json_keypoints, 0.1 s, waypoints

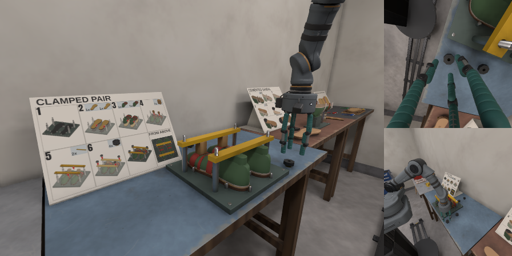R 400 -106 71, -1 0 -100, 44 90 0, 53. Base. Camera 147 557 311, 76 -60 -26, -62 -79 0
{"arm": {"points": [400.9, -106.3, 190.8, 384.1, -138.4, 70.7, 416.3, -73.3, 70.8]}, "base": [0.0, 0.0, 0.000]}

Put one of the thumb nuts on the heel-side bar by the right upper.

{"arm": {"points": [400.7, -104.4, 179.7, 384.8, -137.7, 59.9, 415.8, -72.0, 59.6]}, "base": [-0.1, -0.4, 0.000]}
